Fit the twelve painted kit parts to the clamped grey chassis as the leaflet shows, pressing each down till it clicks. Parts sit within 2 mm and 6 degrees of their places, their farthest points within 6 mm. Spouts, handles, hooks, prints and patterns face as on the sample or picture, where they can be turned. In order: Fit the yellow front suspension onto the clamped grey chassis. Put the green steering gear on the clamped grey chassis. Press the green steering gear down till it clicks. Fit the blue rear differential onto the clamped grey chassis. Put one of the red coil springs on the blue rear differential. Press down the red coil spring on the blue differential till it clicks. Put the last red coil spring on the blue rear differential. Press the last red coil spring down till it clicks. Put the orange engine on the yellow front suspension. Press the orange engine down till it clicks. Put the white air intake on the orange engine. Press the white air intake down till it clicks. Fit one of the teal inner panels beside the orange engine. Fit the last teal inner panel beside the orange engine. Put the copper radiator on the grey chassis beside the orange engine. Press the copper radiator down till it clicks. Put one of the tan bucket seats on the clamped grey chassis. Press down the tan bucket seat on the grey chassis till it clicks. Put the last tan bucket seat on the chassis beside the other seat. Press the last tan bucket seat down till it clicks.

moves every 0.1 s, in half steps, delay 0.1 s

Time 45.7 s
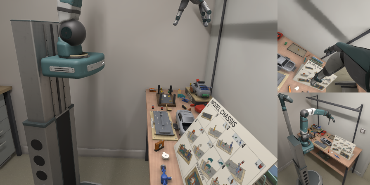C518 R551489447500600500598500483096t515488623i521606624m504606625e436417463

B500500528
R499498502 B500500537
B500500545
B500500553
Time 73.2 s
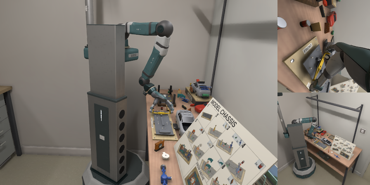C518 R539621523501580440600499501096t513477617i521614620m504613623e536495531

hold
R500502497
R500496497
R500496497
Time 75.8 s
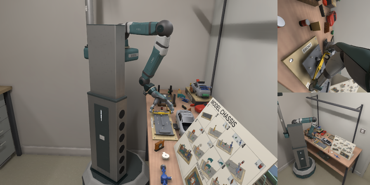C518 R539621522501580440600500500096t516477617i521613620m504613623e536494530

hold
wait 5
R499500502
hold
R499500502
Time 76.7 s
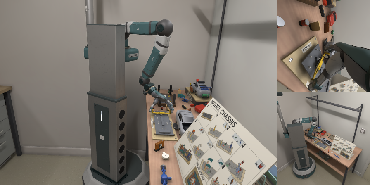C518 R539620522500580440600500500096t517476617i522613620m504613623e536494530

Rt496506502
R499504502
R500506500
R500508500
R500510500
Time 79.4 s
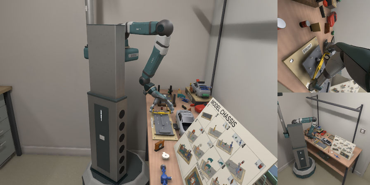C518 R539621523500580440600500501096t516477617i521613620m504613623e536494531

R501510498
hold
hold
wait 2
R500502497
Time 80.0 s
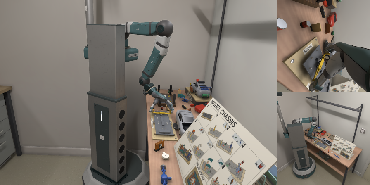C518 R539621523501580440600500501096t514477617i521614620m503613623e536494531

R500496497
R501496498
hold
hold
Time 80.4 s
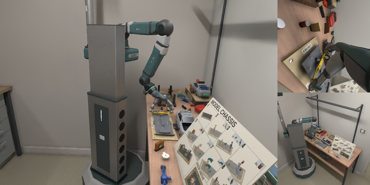C518 R539621523500580440600500501096t516477617i521613620m504613623e536493531

hold
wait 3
R500500497498500499500
R500502497498502496500
hold
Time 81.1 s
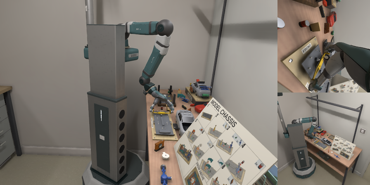C518 R539621523501580440600499501096t516477617i521613620m504613623e536494531

R500500500500500500500
R501502498
R500506500
R500508500
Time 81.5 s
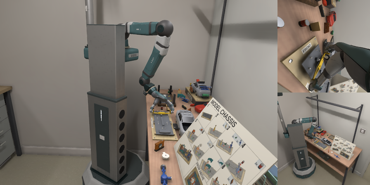C518 R539621523501580440600499501096t516477617i521614620m504613623e536495531

R500510500
R500510500
hold
hold
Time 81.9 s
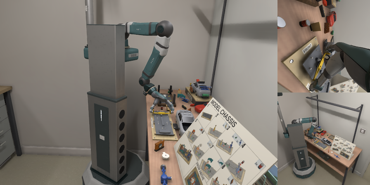C518 R539621523501580440600499501096t513477617i521614620m503613623e536495531

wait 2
R501502498
R501496498
R500496500t501506502m502486502
hold
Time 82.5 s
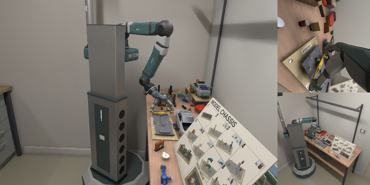C518 R540621523501580440600499501096t516477617i522613620m504613623e536494531

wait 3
Rt496506502
hold
hold
R497498500499498502500
R493498502496498502500
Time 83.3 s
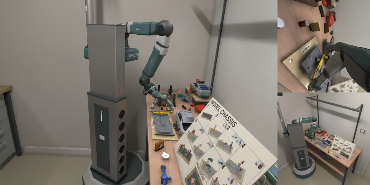C518 R539621523501580440600499501096t517476617i522613620m504613623e536494531

hold
hold
R500502500
R500506500
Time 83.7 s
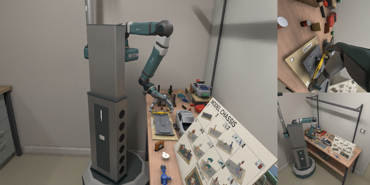C518 R539620523501579439600500502096t517476617i522613620m504613623e536495531

R500508500
R500508500
hold
hold
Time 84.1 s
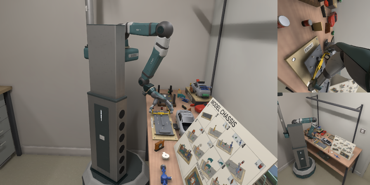C518 R539622523501579439600500502096t517476617i522613620m504613623e536496530

R500500500
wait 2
Rt495515504i499476506m501483502
Rt496524507i499469506m501479502
Rt496525507i499468506
hold
R500504500
R498510499
R498514499
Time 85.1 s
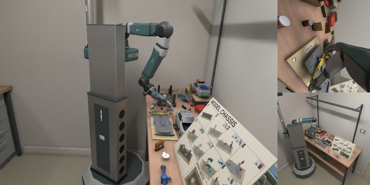C518 R539622523501579439600499502096t516476617i522612620m505612623e536497530

R498516499
R498520499t501534508i499475506m500484502
R498522499500498503500
hold
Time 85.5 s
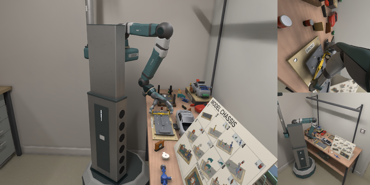C518 R538623523502579438600499501096t514477617i521614619m503613622e536498530

hold
hold
R503514497t502518507i500487505m501491502
R503508497t500499500i500499500m500499500
R503504497t502498499i500502499m500502499
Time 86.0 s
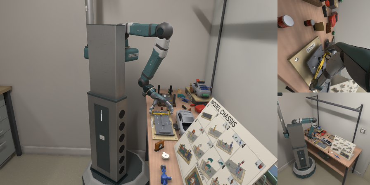C518 R538623523501579438600500502096t514478617i520615619m502614622e536498530

R504498498t500497497i500503497m500504497
Rt500493495i500508494m501511491
Rt499492493i500508493m501509492
Rt497494494i501505496m501505495
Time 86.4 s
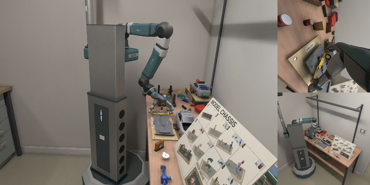C518 R538623523501579438600500502096t516471613i520622614m503623616e536497530

Rt499500499i501501499m501500499
Rt500502502i500499501
Ri500499501
R500498500
R498488499
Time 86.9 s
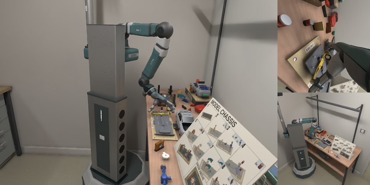C518 R539623523501579438600500502096t515469612i521624612m504625613e536497531

R498476499
R500468500
R502464501501500498500
R503462503504502498500
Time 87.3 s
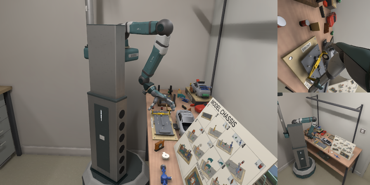C518 R539618523501579438600500502096t515469612i521624612m504625613e536492531

R506462505507504495500
R511460512512508492500
R516456519516510490500
R522444524523514488500
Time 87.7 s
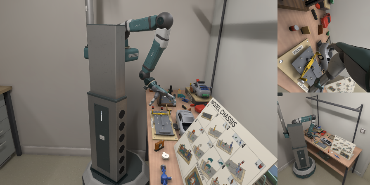C518 R540609525502583444600496498096t515469612i521624612m504625613e535479534

R523434528529518485500
R522438527527518487500
R517452523522514490500
R509474513512508495500
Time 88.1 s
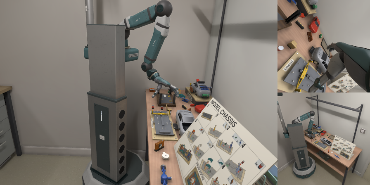C518 R545597530504591458598489485096t515469612i521624612m504625613e533466540

R505492504
hold
hold
hold
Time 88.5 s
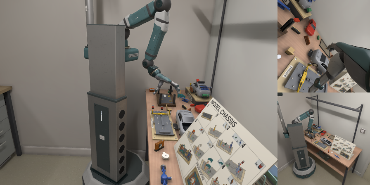C518 R546594532505593463597488481096t515469612i521624612m504625613e532461542

B496500507
B490500521
R498500499 B482499537
R498500499 B476499550
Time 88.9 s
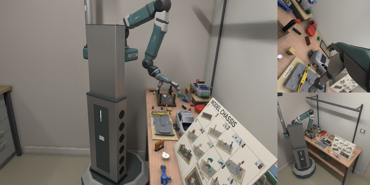C518 R546594533506593463598488485096t515469612i521624612m504625613e532461542

R499500502 B470498561
B467498569
B464497573
B463497574
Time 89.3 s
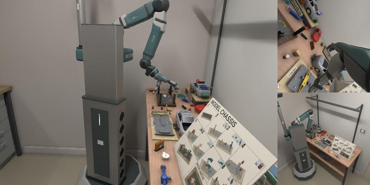C518 R545594538513593465599488503096t515469612i521624612m504625613e530462544

R502500501 B464497573
B467498567
R502500501 B471498558
B475498549
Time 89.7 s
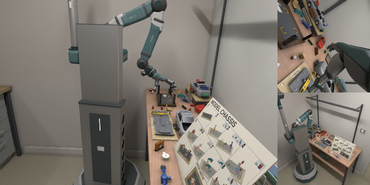C518 R543594543520593469596488524096t515469612i521624612m504625613e527462546

B482499536
R500500500 B489499520
B498499507
R502500501 B509499500
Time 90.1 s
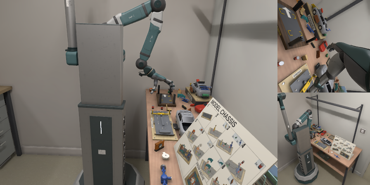C518 R542594545523593471594488533096t515469612i521624612m504625613e525462547

B523499499
B537500502
B549500504
B556500502
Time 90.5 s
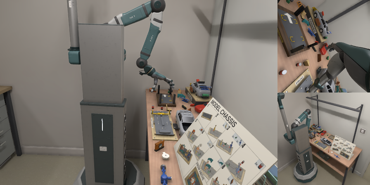C518 R542594556522593471594488533096t515469612i521624612m504625613e525461555

B560500501
B561500501
B558500501
B551500501
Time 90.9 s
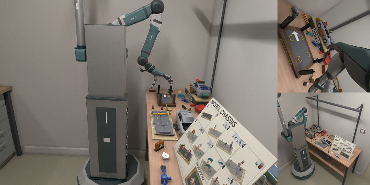C518 R544594582522593471594488533096t515469612i521624612m504625613e527461580

B541500501
B529500500
B514500500
hold
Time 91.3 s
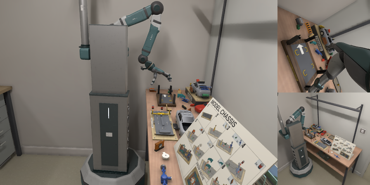C518 R545594599522593470594488533096t515469612i521624612m504625613e528461599

hold
hold
hold
hold
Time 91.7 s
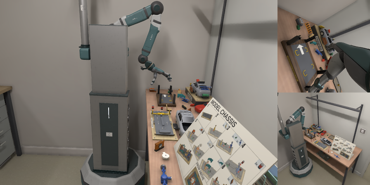C518 R545594598523593471594488533096t515469612i521624612m504625613e528461600

hold
hold
Rt500501501i499499501m500497501
Rt500506504i497494505m500478504
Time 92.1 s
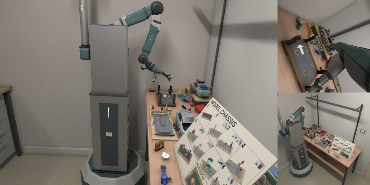C518 R545594598522593471594488533096t515469612i521623613m504624613e528461600

Rt502511508i496488509m501438492
Rt501515509i496485509m502429470
Rt498514507i497487506m502449462
Rt499509504
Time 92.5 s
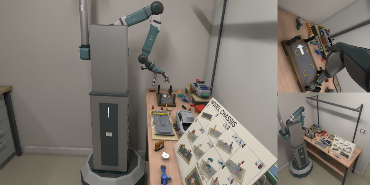C518 R545594598522593471594488533086t516482620i517611622m505555597e528461600

Ri499497501
Rm500498493
hold
hold
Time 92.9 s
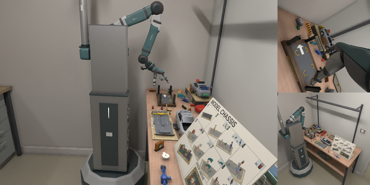C518 R545594598522593471594488533072t515488623i515606623m506544576e528461600

hold
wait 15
R514500512510506501500t500511501i500481502
R529500525524516503500
R544498544536524505500t500513501i500485501
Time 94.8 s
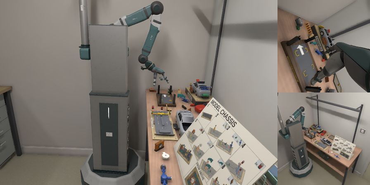C518 R546594599522594473594487531066t515491624i515601625m506544574e528461600

R555500561544528507500t500512500i500488500
R561500574550532509500t500512500i500488500
R558500582552536510500t500512500i500489500
R555500590552536513500t500511500i500488500
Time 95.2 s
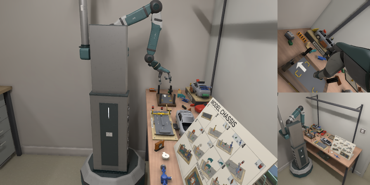C518 R558595614513599504599487503037t515509624i515578626m506544574e526458609

R551502594549536513500t500510500i500489500
R547508599548536515500t500509500i500494500
R540522598545534515500t500510500i500496500
R524556573532524512500t500503500i500494499
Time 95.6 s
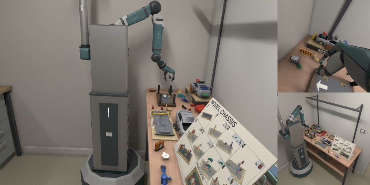C518 R569596635507593536597502474019t515521625i515567626m506544574e526461620

R512588542519514506500t501514497i502483495m500500498
R504588517509506502500t500504499i500497499m501500500
R502566504t501514496i501491497m500500498
R498536499t500497501i499510502m500500501
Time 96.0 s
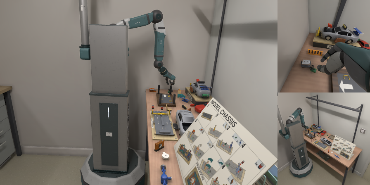C518 R571612644507588547593511466005t516531623i516558623m506544574e532478625

R498512499
Rt499493502
hold
hold
